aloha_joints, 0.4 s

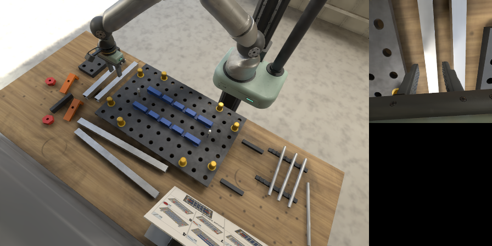R joints 51 41 -1 84 1 55 -51, 411 -462 76, 0 0 -100, -2 -100 0, 39. Torso joints 520. Base. Camera 838 110 807, -45 -21 -87, -52 85 7
[0.883, 0.709, -0.018, 1.470, 0.015, 0.966, -0.886, 0.35, 0.520, 0.000, 0.000, 0.000]

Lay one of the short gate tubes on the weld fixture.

[0.882, 0.760, -0.017, 1.495, 0.017, 0.882, -0.885, 0.36, 0.520, 0.000, 0.000, 0.000]
